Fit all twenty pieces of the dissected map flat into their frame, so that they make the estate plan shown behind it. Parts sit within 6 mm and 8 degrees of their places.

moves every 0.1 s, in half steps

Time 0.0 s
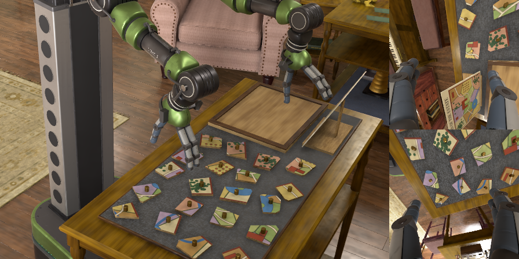C533 R499714553500600500572500430126t500425646i512574647m488574647e455628599 L595705620534588467437548561126t500575645i512426647m488426647e524642688

R496496504 L497498503
hold
hold
hold
L499498501
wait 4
Rt500501500i500499500m500499500 L497498503
R496498501499502499500t500509500i500491500m500491500 L491502508497500497500
R496500499496506496500t500512500i500488500m500488500 L483510517494500494500
R494506491493512493500t500511500i500489500m500489500 L466522534492500491500
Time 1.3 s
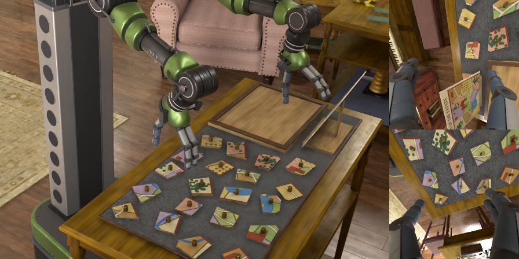C533 R499715553501600499570499429111t500435646i512563647m488563647e454629600 L594706621535587465438550561126t500575645i512426647m488426647e523644690

R494508486489518491500t500510499i500490499m500490499 L450530549489500489500
R493510482486524489500t500511500i500489500m500489500 L434536564489500489500
R493510479485528487500t500511500i500489500m500489500 L424538574489500489500
R490510479486530486500t500512500i500488500m500488500 L420538581492500491500
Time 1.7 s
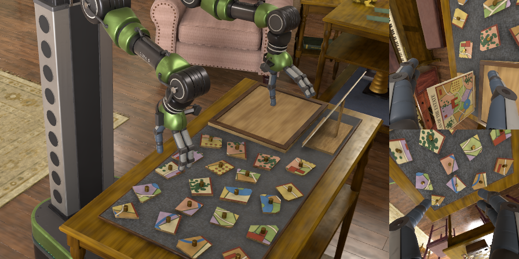C533 R499717549506599492560490421086t500448646i512551647m488551647e450634601 L584711630541582460441557558126t500575645i512426647m488426647e511655701

R489508477486532486500t500511500i500489500m500489500 L418538583494500494500
R486506480487532487500t500511500i500489500m500489500 L418534583
R485504481487532487500t500512500i500488500m500488500 L417532581499500499500
R483502483489532486500t500512500i500488500m500488500 L417530581
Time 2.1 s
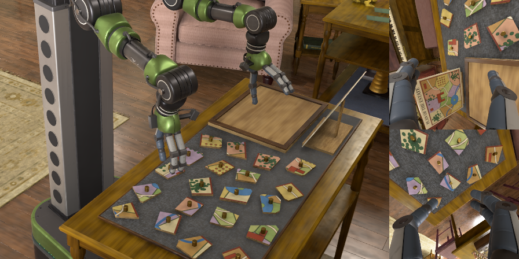C533 R497718545511598483544480413058t500462646i512537647m488537647e445640604 L571717643542581459442559556126t500575645i512426647m488426647e497663715

R483500486489532486500t500512500i500488500m500488500 L417530581
R480498488490532484500t500512500i500488500m500488500 L417528584501500501500
R479494490492534486500t500513500i500487500m500487500 L417526584503500503500
R476492493492534486500t500512500i500488500m500488500 L417524584506500506500
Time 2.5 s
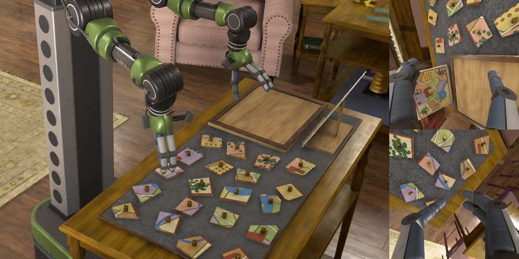C533 R494718543515596476526473407028t500477646i512522647m488522647e438646607 L557721656542581459442558557126t500575645i512426647m488426647e484666728

R476492495493534487500t500509497i500493498m500493498 L417524581506500506500
R473490498494534486500t500503500i500497500m500497500 L417522581507500507500
R472488500494534486500t500508497i500494498m500494498 L416522583507500507500
R469484505497532486500t500516494i500487496m500487496 L417520584508500509500
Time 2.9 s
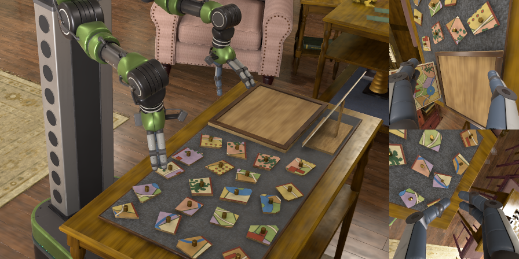C533 R490716542517594470506468405012t500486644i512515646m488515646e432651612 L544725669539584462440554559126t500575645i512426647m488426647e473666739

R469482508497532486500t500502500i500498500m500498500 L417520584508500509500
R466480511499534484500t500494503i500503502m500503502 L417518584508500509500
R466480514500534486500 L416516583510500510500
R464476518500534486500 L416516583510500510500
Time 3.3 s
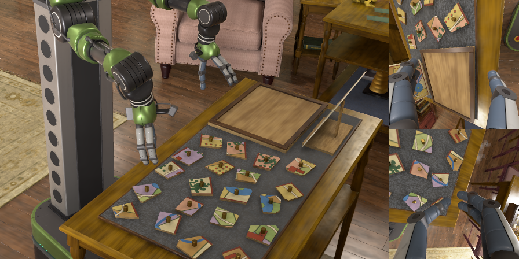C533 R485713543518592466486468406013t500485645i512515647m488515647e426656617 L531728682534588467437548561126t500575645i512426647m488426647e462664749

R462474521502534484500 L416514583511500511500
R462472526502534484500t500499500 L417514584511500511500
R460470531504532484500 L417510584513500513500
R459466535506532486500 L417510584513500513500
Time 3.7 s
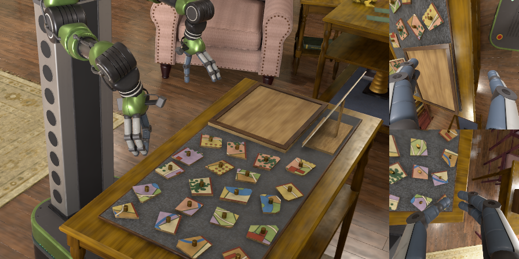C533 R479709547520591464466472410015t500484645i512515647m488515647e419660625 L517730695528592472434540564126t500575645i512426647m488426647e453659758

R460464539507532485500 L417508584513500513500
R459462543507532485500 L417508584513500513500
R458462546507530485500 L417506584514500514500
R461460549509528486500 L416504583514500514500
